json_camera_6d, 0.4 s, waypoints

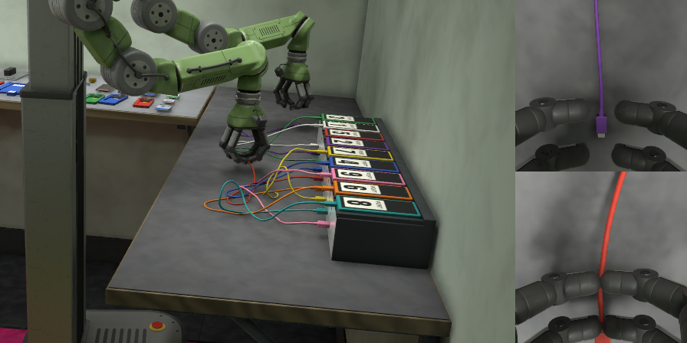R -34 -23 1654, -7 95 30, -88 8 -46, 0, tips 18 -7 131, 18 7 131, -18 8 131, -18 -8 131. L 107 -196 2096, -8 95 32, -71 -27 64, 16, tips 18 16 130, 18 -16 131, -18 -16 131, -18 16 131. Base. Camera 523, 8 -95 -31
{"right": {"position": [-0.034, -0.023, 1.654], "rotation": [0.463, 0.296, -0.835, -0.883, 0.079, -0.462], "gripper": 0.000, "thumb": [0.018, -0.007, 0.131], "index": [0.018, 0.007, 0.131], "middle": [-0.018, 0.008, 0.131], "ring": [-0.018, -0.008, 0.131]}, "left": {"position": [0.107, -0.196, 2.096], "rotation": [-0.695, 0.174, -0.698, -0.715, -0.275, 0.643], "gripper": 0.016, "thumb": [0.018, 0.016, 0.130], "index": [0.018, -0.016, 0.131], "middle": [-0.018, -0.016, 0.131], "ring": [-0.018, 0.016, 0.131]}, "base": [0.000, 0.000, 0.000]}

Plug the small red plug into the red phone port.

{"right": {"position": [-0.024, -0.061, 1.646], "rotation": [0.086, 0.312, -0.946, -0.993, -0.044, -0.105], "gripper": 0.000, "thumb": [0.018, -0.003, 0.128], "index": [0.018, 0.000, 0.127], "middle": [-0.018, 0.002, 0.127], "ring": [-0.018, -0.002, 0.128]}, "left": {"position": [0.107, -0.196, 2.096], "rotation": [-0.696, 0.173, -0.697, -0.714, -0.273, 0.645], "gripper": 0.016, "thumb": [0.018, 0.016, 0.130], "index": [0.018, -0.015, 0.131], "middle": [-0.018, -0.016, 0.131], "ring": [-0.018, 0.016, 0.131]}, "base": [0.000, 0.000, 0.000]}
